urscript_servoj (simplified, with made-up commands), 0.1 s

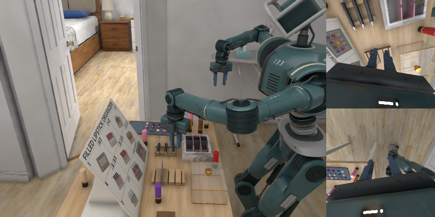R joints 22 97 -22 136 -86 84 -63, 288 -348 181, 0 0 -100, -96 -28 0, 42. L joints 87 38 -96 89 -91 82 -64, 506 181 115, -1 0 -100, -90 43 1, 19. Torso joints 424. Base. Camera 462 1108 736, 9 -89 -44, -100 -9 -1
right: servoj([0.3759, 1.6998, -0.3913, 2.3711, -1.4934, 1.4737, -1.1061])
right: rq_move(158)
left: servoj([1.5269, 0.6559, -1.6812, 1.5542, -1.5966, 1.4365, -1.1127])
left: rq_move(212)
set_torso([0.424])
set_base([0.000, 0.000, 0.0000])

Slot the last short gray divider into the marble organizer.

right: servoj([0.5519, 1.3835, -0.4744, 2.3714, -1.6272, 1.7465, -0.6965])
left: servoj([1.5162, 0.6776, -1.6772, 1.4586, -1.5887, 1.4289, -0.9773])
set_torso([0.425])
set_base([0.000, 0.000, -0.0001])
